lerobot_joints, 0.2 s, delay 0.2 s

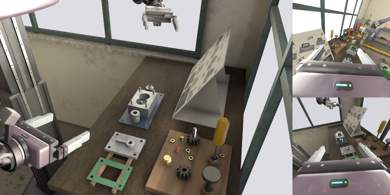R joints 64 67 -108 97 -15 52 -144, 385 -145 1059, -8 95 -29, 100 8 -3, 110. L joints 30 102 -109 99 62 52 -96, 308 409 1121, 65 -73 -20, -73 -67 11, 110. Torso joints 930. Base. Camera 788 -380 1463, -46 66 -60, 82 58 0
{"right_j1.pos": 64.0, "right_j2.pos": 67.4, "right_j3.pos": -107.9, "right_j4.pos": 97.1, "right_j5.pos": -14.8, "right_j6.pos": 52.4, "right_j7.pos": -143.7, "right_grip.pos": 100, "left_j1.pos": 29.7, "left_j2.pos": 101.5, "left_j3.pos": -108.6, "left_j4.pos": 98.5, "left_j5.pos": 62.2, "left_j6.pos": 51.6, "left_j7.pos": -95.6, "left_grip.pos": 100, "t1.pos": 930.3, "forward.pos": 0.0, "left.pos": 0.0, "turn_left.pos": 0.0}

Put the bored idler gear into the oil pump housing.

{"right_j1.pos": 64.1, "right_j2.pos": 67.4, "right_j3.pos": -107.8, "right_j4.pos": 97.1, "right_j5.pos": -14.9, "right_j6.pos": 52.4, "right_j7.pos": -143.6, "right_grip.pos": 100, "left_j1.pos": 28.8, "left_j2.pos": 101.5, "left_j3.pos": -106.2, "left_j4.pos": 100.7, "left_j5.pos": 57.5, "left_j6.pos": 49.5, "left_j7.pos": -99.1, "left_grip.pos": 64, "t1.pos": 930.3, "forward.pos": 0.0, "left.pos": 0.0, "turn_left.pos": 0.0}
